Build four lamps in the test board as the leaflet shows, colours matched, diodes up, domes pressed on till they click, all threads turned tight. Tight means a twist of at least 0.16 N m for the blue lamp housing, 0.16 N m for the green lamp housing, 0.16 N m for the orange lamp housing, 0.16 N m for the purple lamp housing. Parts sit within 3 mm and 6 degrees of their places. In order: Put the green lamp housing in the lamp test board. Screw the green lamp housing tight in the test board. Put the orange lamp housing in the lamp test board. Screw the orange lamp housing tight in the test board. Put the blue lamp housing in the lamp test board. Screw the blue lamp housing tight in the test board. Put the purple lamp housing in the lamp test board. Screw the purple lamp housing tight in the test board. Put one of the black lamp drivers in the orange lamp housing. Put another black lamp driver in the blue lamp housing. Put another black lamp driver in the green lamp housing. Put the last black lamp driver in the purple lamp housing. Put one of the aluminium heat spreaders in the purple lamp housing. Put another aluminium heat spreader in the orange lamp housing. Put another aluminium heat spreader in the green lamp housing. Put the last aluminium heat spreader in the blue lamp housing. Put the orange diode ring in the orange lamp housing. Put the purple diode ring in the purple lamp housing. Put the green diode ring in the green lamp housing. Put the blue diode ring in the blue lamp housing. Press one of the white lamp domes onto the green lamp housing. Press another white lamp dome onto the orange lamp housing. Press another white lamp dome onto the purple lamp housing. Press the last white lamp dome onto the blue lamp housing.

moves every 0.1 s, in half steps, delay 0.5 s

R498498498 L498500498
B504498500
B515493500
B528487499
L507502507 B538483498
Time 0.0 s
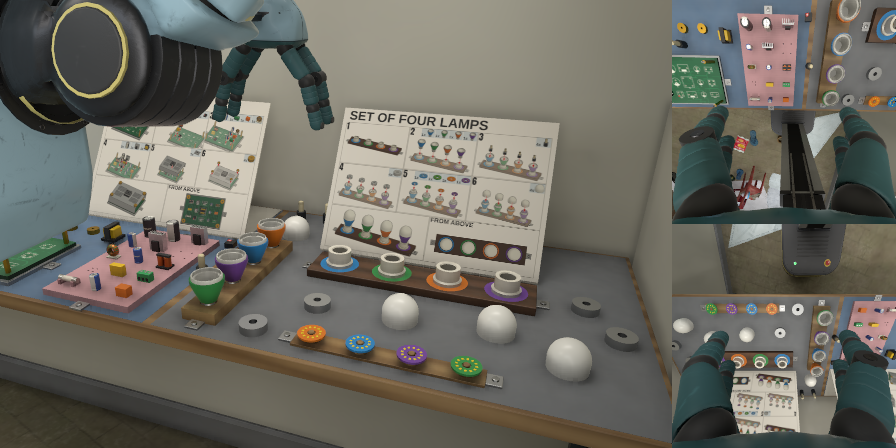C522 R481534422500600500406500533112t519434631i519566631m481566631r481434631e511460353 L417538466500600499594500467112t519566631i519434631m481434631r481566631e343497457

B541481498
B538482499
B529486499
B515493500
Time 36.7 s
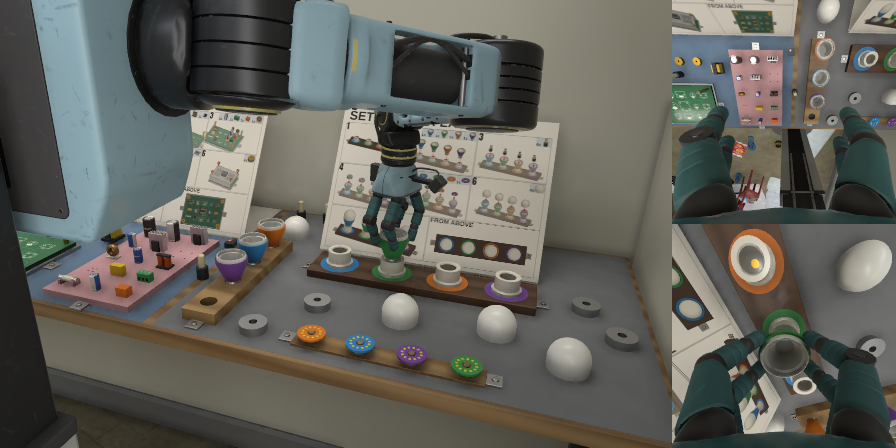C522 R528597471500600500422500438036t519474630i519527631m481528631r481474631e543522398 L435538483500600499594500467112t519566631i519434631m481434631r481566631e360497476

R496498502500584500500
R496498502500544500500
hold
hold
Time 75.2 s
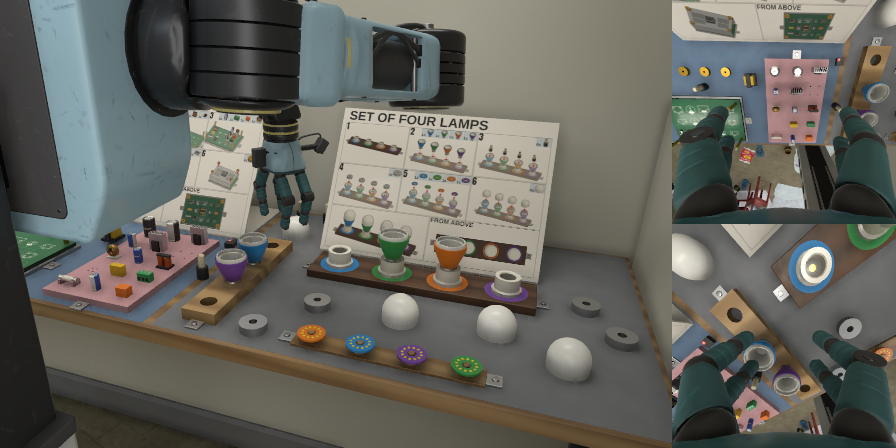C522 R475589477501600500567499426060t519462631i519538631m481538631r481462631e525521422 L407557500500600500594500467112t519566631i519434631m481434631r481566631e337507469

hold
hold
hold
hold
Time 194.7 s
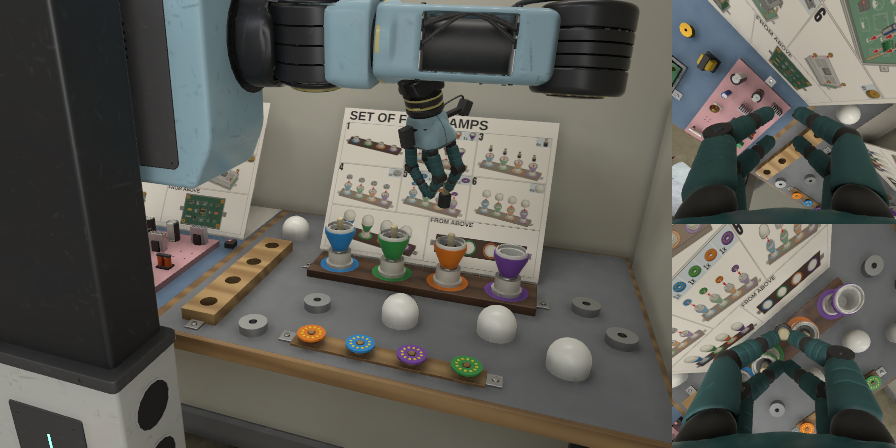C522 R552573465523596514551500414005t519489631i519511631m481505630r481494630e560513384 L432568516500600500591500542019t519518631i519482631m481482631r481518631e356513510

R516538486i500482491e497500494
hold
hold
Rt500508497i500487494m500491495r500510495
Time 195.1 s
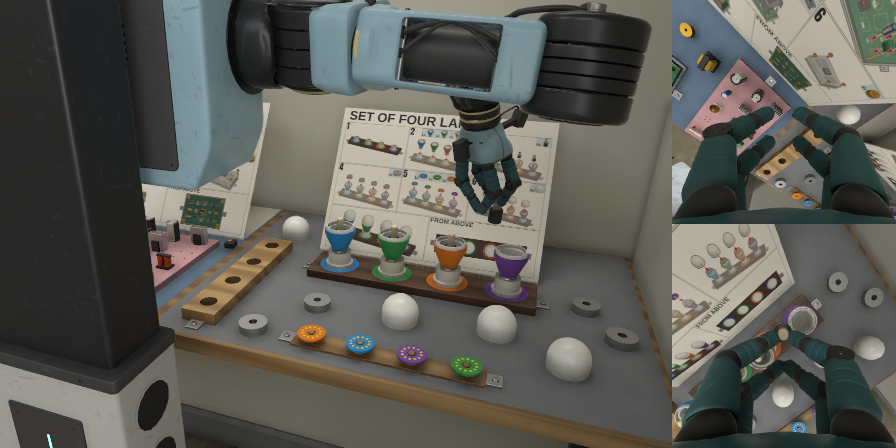C522 R567576454523596514551500414005t519489631i519510631m481505630r481494630e553515369 L432568516500600500591500542019t519518631i519482631m481482631r481518631e356513510

Rt500505499i500491497m500495498r500505498
hold
Ri500491496
R498498502
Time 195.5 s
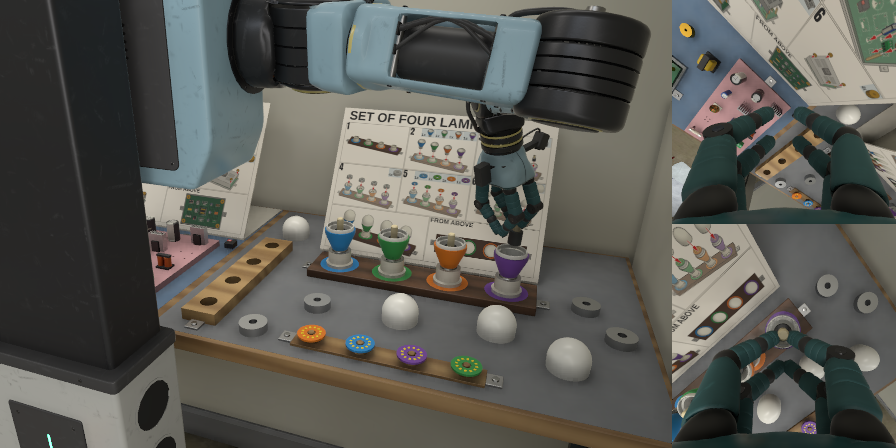C522 R571583451524596514551500414005t519489630i519510631m481505630r481494630e552515369 L432568516500600500591500542019t519518631i519482631m481482631r481518631e356513510

R496498502
hold
hold
hold
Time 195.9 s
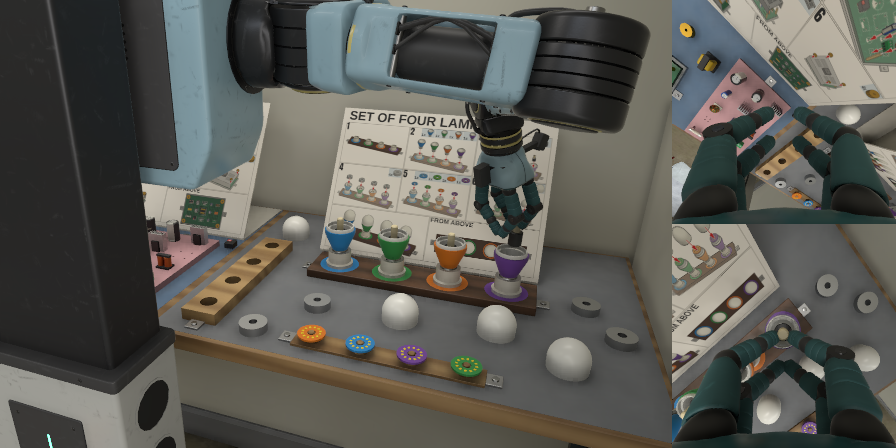C522 R571583451524596514551500414006t519488631i519511632m481506630r481494630e552515369 L432568516500600500591500542019t519518631i519482631m481482631r481518631e356513510

R496512500
R494526501
R494538501
R496540500
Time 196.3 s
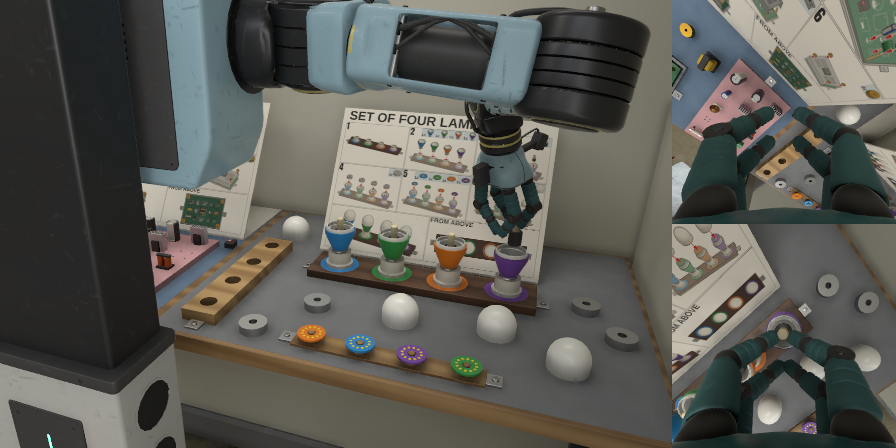C522 R570582452524596514551500414006t519488631i519511631m481506630r481494630e552515369 L432568516500600500591500542019t519518631i519482631m481482631r481518631e356513510

R496540498i500490496m500493497r500507497
R498536498t500508497i500488495m500491496r500508496
R496524498t500506498i500490496m500493497r500507497
Ri500491496m500494497r500506497
hold
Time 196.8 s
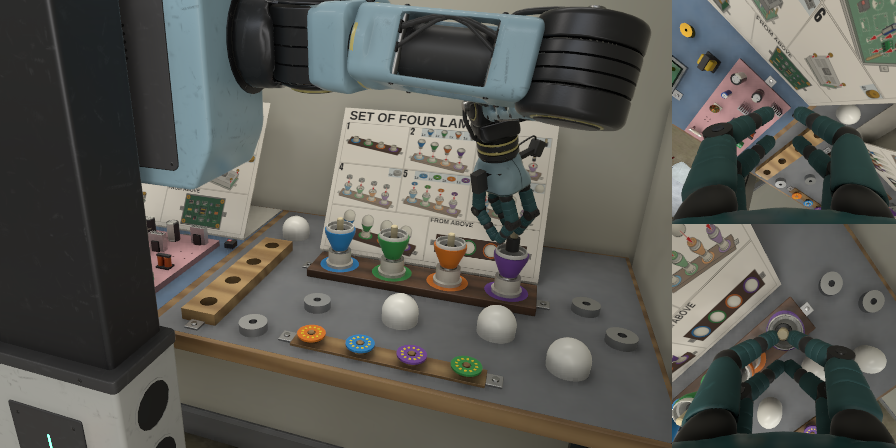C522 R570587452524596514551500414006t519488631i519511631m481506630r481494630e553514371 L432568516500600500591500542019t519518631i519482631m481482631r481518631e356513510

Ri500490496m500493497
Rt500507497i500488495m500491496r500508496
Rt500506498i500491496m500493497r500507497
Rt500502499i500497499m500498499r500502499
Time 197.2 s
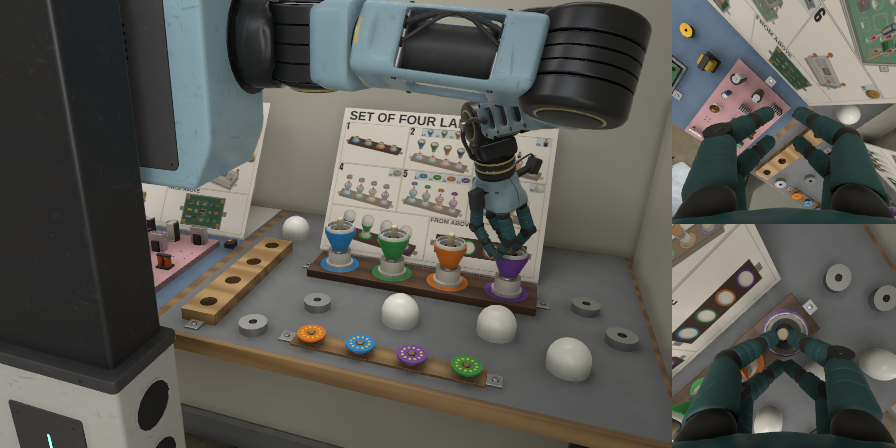C522 R570593452524596514551500414006t519488631i519511631m481506630r481494630e554514372 L432568516500600500591500542019t519518631i519482631m481482631r481518631e356513510

Rt500499500i500501500m500501500r500499500
Rt500496500i500503500m500504500r500497500
Rt500494500i500505500m500505500r500495500
Rt500492500i500508500m500509500r500491500
Rt500496500i500505500m500509501r500491501
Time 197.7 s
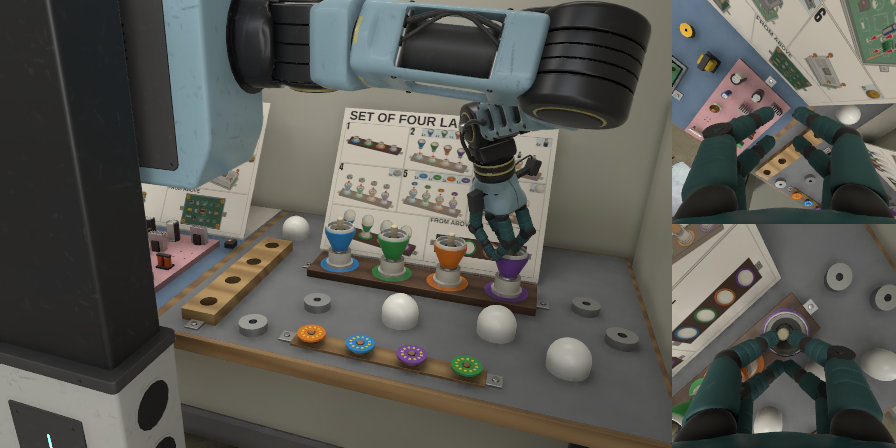C522 R570593452524596514551500414006t519488631i519511631m481506630r481494630e554514372 L432568516500600500591500542019t519518631i519482631m481482631r481518631e356513510

hold
hold
Rr500498500
hold
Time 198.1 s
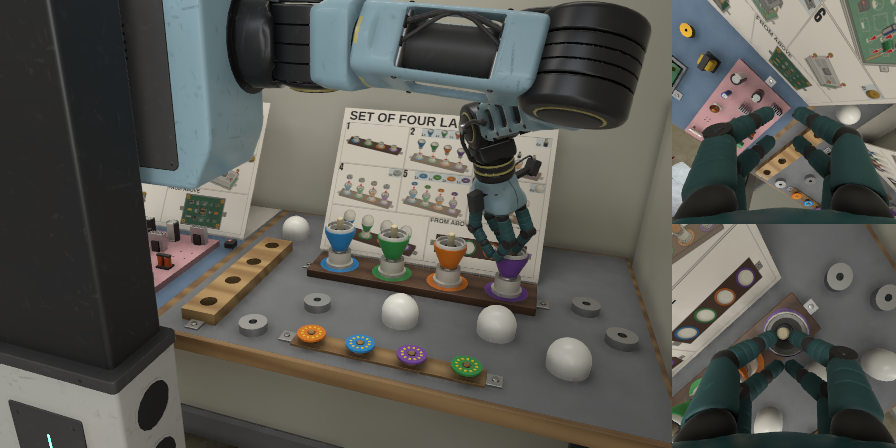C522 R570593452524596514551500414016t519483631i519516631m481511630r481489630e554514372 L432568516500600500591500542019t519518631i519482631m481482631r481518631e356513510

hold
R500476500495500508500
R504452500490500515500
R518430498488500521500
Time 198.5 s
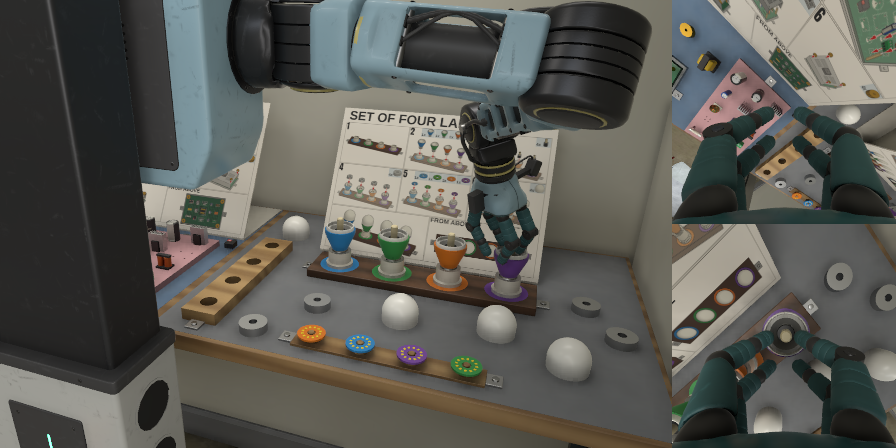C522 R570593452524596514551500414020t519482631i519518631m481518631r481482631e554514372 L432568516500600500591500542019t519518631i519482631m481482631r481518631e356513510

R537426492487500523500t500495500i500506500m500506500r500494500
R566462487487500523500t500488500i500513500m500513500r500487500
R591506482487500523500t500488500m500513500
R605542479488500519500
R609556480490500515500
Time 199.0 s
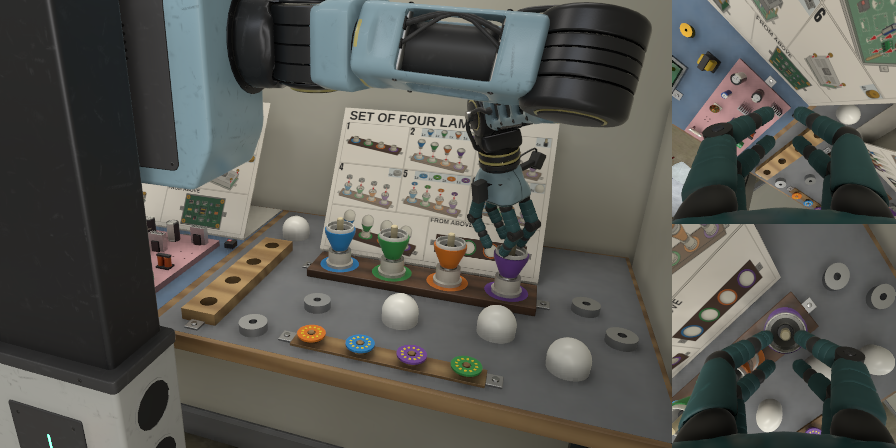C522 R571587452517598510551500414021t519481631i519518631m481518631r481482631e555514373 L432568516500600500591500542019t519518631i519482631m481482631r481518631e356513510

R607560478
R601560479
R579558481
R554550486
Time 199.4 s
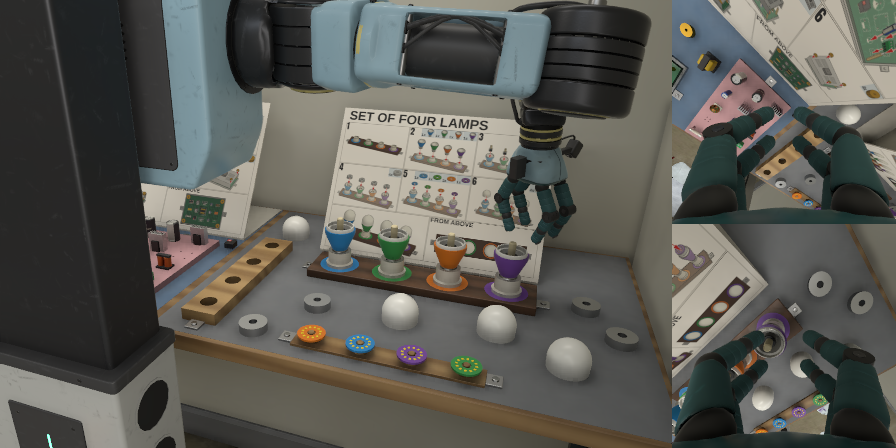C522 R587586449502600501551500414045t519469631i519530631m481530631r481470631e557513378 L432568516500600500591500542019t519518631i519482631m481482631r481518631e356513510

R527534491
R511516495
hold
hold
